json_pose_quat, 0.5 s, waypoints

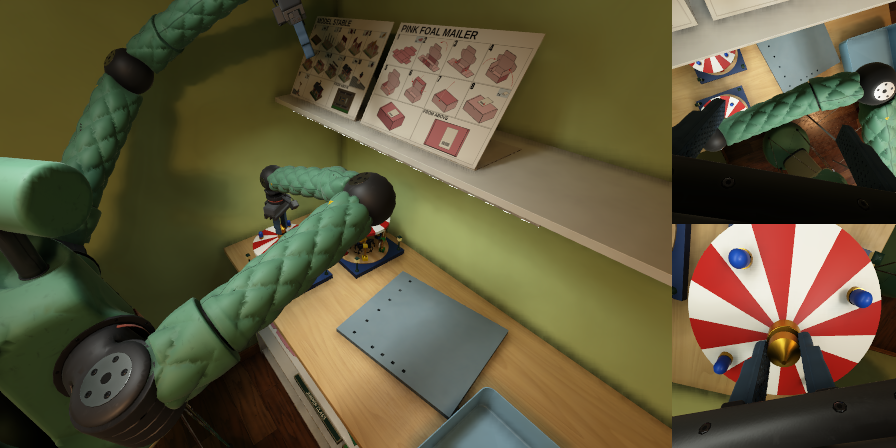R 711 160 232, 0 0 -100, -96 -29 0, 29. L 739 -26 830, 12 -33 -94, -71 -69 15, 110. Base. Camera 88 -685 968, 60 55 -58, 66 -75 -4
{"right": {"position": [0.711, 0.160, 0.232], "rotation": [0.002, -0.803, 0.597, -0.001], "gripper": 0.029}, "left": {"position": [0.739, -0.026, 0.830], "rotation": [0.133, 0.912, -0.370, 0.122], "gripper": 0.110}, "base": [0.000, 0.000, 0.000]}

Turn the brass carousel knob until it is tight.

{"right": {"position": [0.710, 0.161, 0.232], "rotation": [0.001, -0.967, 0.253, -0.001], "gripper": 0.039}}
